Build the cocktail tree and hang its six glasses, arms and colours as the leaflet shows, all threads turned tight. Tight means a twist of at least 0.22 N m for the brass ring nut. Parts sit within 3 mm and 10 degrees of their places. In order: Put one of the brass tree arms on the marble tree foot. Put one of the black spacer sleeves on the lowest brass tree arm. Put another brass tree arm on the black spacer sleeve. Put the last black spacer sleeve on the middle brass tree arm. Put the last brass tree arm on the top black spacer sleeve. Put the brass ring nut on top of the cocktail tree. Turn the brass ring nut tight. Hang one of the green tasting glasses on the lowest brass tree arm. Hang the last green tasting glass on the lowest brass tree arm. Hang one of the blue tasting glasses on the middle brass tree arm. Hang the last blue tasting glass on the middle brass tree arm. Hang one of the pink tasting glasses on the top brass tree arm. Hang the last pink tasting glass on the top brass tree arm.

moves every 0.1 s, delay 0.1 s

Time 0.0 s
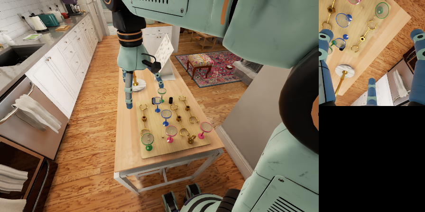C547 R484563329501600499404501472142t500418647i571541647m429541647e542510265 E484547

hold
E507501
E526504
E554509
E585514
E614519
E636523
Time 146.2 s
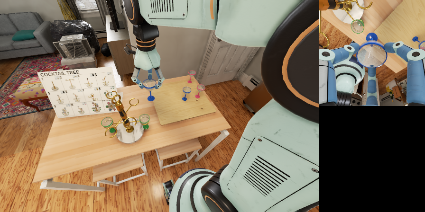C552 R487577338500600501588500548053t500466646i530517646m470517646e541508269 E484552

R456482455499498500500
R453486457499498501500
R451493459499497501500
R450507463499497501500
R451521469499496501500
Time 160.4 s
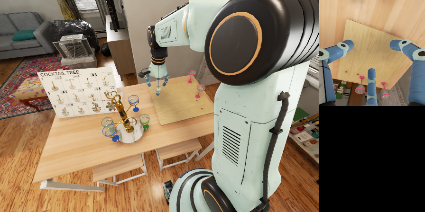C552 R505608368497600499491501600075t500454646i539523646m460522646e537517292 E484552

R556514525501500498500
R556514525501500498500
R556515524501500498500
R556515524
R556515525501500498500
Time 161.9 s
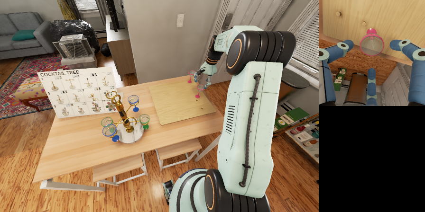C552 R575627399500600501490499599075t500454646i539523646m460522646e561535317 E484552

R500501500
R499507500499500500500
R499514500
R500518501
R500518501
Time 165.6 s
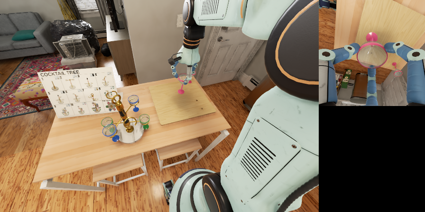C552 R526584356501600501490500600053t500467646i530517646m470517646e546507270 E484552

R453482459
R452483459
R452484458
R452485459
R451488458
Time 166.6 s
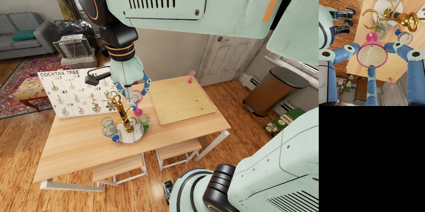C552 R477573312501600501490499599053t500467646i530517646m470517646e546506260 E484552

R489507490
hold
R500500500499500500500
hold
hold
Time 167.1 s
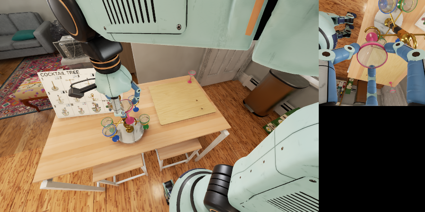C552 R473575308501600500490500599053t500467646i530517646m470517646e545506260 E484552

R498505500500500501500
R498511499
R499514499
R499516500
R499523500
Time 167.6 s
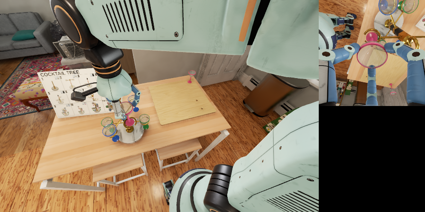C552 R472580308500600500490500599053t500467646i530517646m470517646e545506261 E484552

R500529500
R500532500
R500530500
R500523500
R500515500
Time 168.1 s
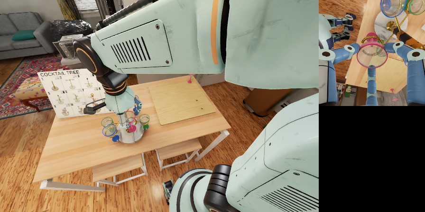C552 R472596308500600500490500599053t500467646i530517646m470517646e542506263 E484552

R500507500
hold
R500502500
hold
Rt500508498i489495497m512494497
R500501500t500503499i496498499m504498499
Rt500499500i501500500m499500500
Rt500497500i503501500m497501500
R500500500t500495500i504502500m496502500
Rt500491500i507504500m493504500
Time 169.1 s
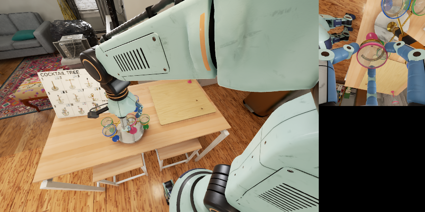C552 R472598308500600500490500599057t500465646i532518646m468518646e541507263 E484552

Rt500493500i505504500m495503500
hold
R500498500t500497500i503502500m498502500
R500489500
R502480502
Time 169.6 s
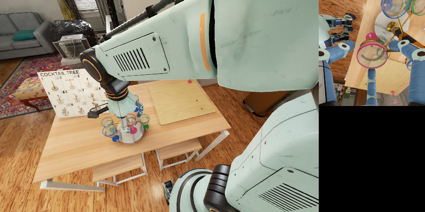C552 R472597308500600500490500599073t500456646i538522646m462522646e542506263 E484552

R509477511
R518479524500501500500
R527489538501502500500
R534501547502502500500
R537509551503502499500
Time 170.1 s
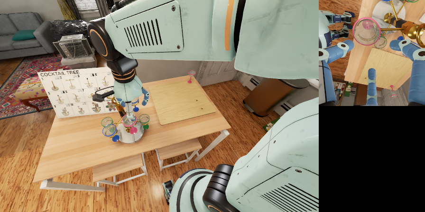C552 R481588320499600500491499600075t500455646i539523646m461523646e544506263 E484552

R538513552505502499500
R538515551506502499500
R538516550506502499500
R538517551506502499500
R537517551507502498500
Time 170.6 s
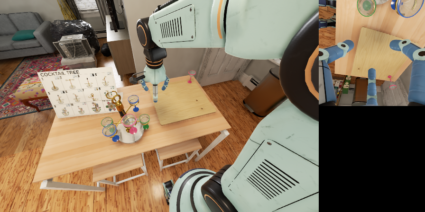C552 R501595348499600508495492600075t500455646i539523646m461523646e542508272 E484552

R537517550507502498500
R537518550507502499500
R537518551507502499500
R536518550507502499500
R537519551507502500500
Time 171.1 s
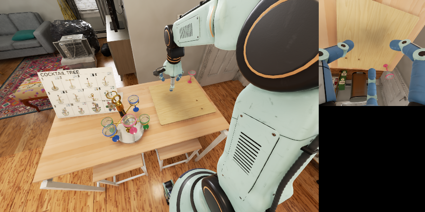C552 R519604373501599517498483598075t500455646i539523646m461523646e542512283 E484552

R537519551507502500500
R537518551506502499500
R537518550506502499500
R537519550505502500500
R537519551504502500500
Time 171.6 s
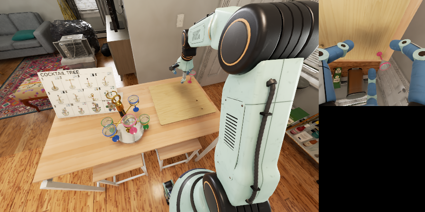C552 R541614403501596527502473596075t500455646i539523646m461523646e547525307 E484552

R537518552
R536518551503501500500
R535518549503502500500
R533517546502502500500
R526514537
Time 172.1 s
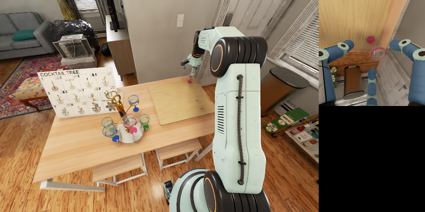C552 R561623430502595530506470595075t500455646i539523646m461523646e555549328 E484552

R517510525501501500500
R509505513
hold
hold
hold
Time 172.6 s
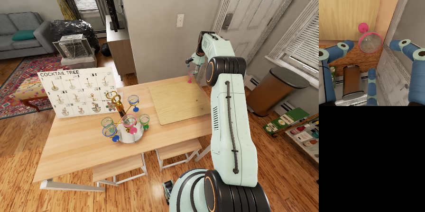C552 R568627440502595531507469595075t500455646i539523646m461523646e558559334 E484552

R498508501
R496516501
R497519503
R499519504
R500517503
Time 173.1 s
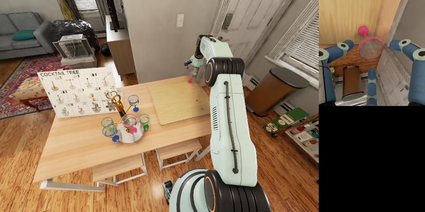C552 R566633440502595531507469595075t500455646i539523646m461523646e558562335 E484552

R501512503
hold
R500502500
hold
hold
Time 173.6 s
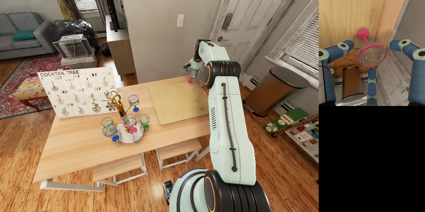C552 R566638441502595531507469595075t500455646i539523646m461523646e558564336 E484552

R501501501t500506500i495497500m505497500
Rt500512500i490494500m510494500
R501501501t500512500i490494500m510494500
Rt500501500i498499500m502499500
Rt500505499i493496499m507496499
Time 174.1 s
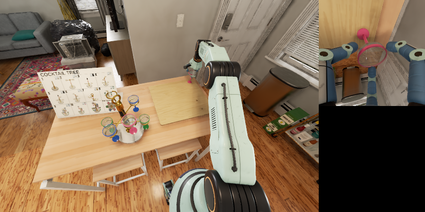C552 R567638442502595531507469595055t500465646i531518646m469518646e558565336 E484552

Rt500509497i488493496m512493496
Rt500513497i484491495m516491495
Rt500511497
hold
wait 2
R500490500
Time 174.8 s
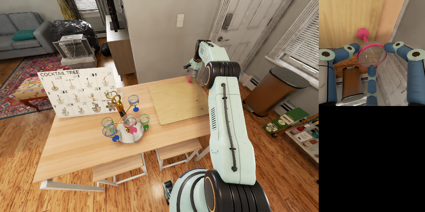C552 R567638442502595531507469595052t500467646i530517646m471517646e558565336 E484552

R499479499
R493465494
R484455488
R475451481
R469455476499501500500
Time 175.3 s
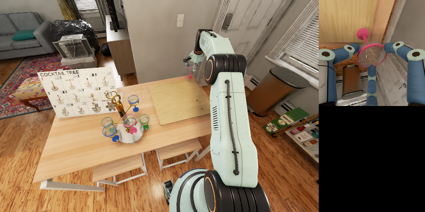C552 R561619437502595532507468595052t500467646i530517646m471517646e554552330 E484552

R464458473
R462462472499501500500
R460466470500502501500
R458469469
R456472467499502500500
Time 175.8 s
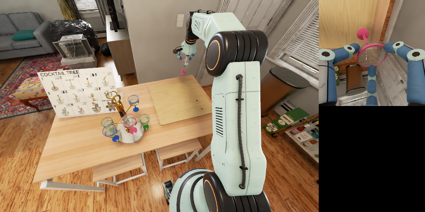C552 R540599421503595532509468594052t500467646i530517646m471517646e545532315 E484552

R455476466
R455480466499502500500
R454481466
R453482466499501500500
R453482466499502500500
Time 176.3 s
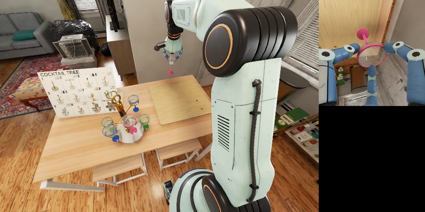C552 R515587402504595531512468594052t500467646i530517646m471517646e537521299 E484552

R453483465499502500500
R453484465499502500500
R453484465499502500500
R453485465499502500500
R453486465
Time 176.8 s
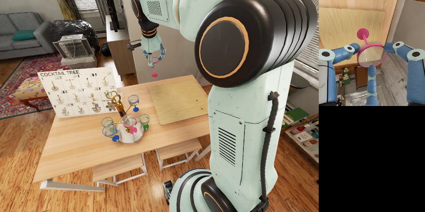C552 R489578383507595531516469594052t500467646i530517646m471517646e530517289 E484552

R453486464499502500500
R453487464
R452490465499502501500
R452493465500502501500
R452497464500502501500
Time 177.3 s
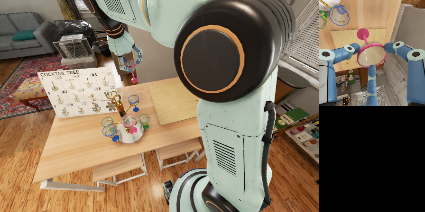C552 R463572363508595530519469593052t500467646i530517646m471517646e521517284 E484552

R453503465500502501500
R457508468499502501500
R468510476i485493495
R479508485500501501500
R490505493
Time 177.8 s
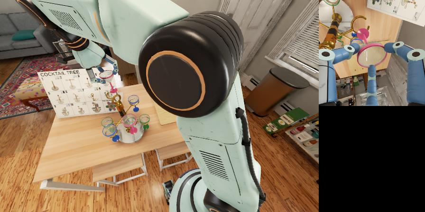C552 R443575348508595530523469592052t500467646i529517646m471517646e511521281 E484552

hold
hold
hold
R499505500500500502500
R498510499500500503500
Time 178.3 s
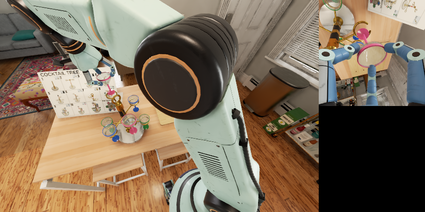C552 R442577347506595530523469592052t500467646i529517646m471517646e511520281 E484552

R499513499
R500516500
R500523501
R500529500
R500532500
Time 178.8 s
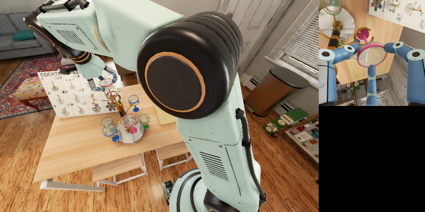C552 R442588347505595530524470592052t500467646i529517646m471517646e512520281 E484552

R500529500
R500523500
R500514500
R500507500
R500502500
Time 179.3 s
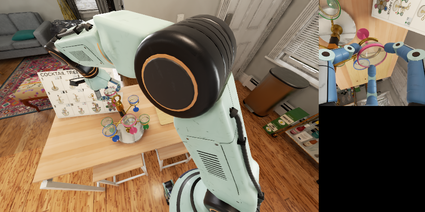C552 R442598347505595530524470592052t500467646i529517646m471517646e511521282 E484552

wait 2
Rt500505499i493496498m507496498
R500499500t500499500i499500500m501500500
Rt500498500i502501500m498501500
Rt500496500i503502500m496502500
Rt500492500i506504500m493504500
Ri506504500
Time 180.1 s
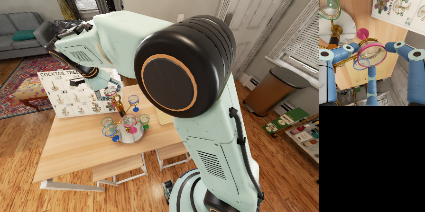C552 R442598347505595530524470592059t500463646i532518646m468519646e511521282 E484552

hold
R500498500
R500491498
R500482496
R505469495
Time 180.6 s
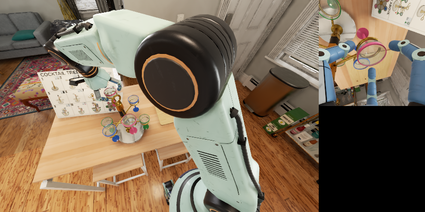C552 R442595347505595530524470592070t500457646i538522646m463522646e511520281 E484552

R513460494500502500500
R528460497500504501500
R543467501500504501500
R552477500500503501500
R555486497
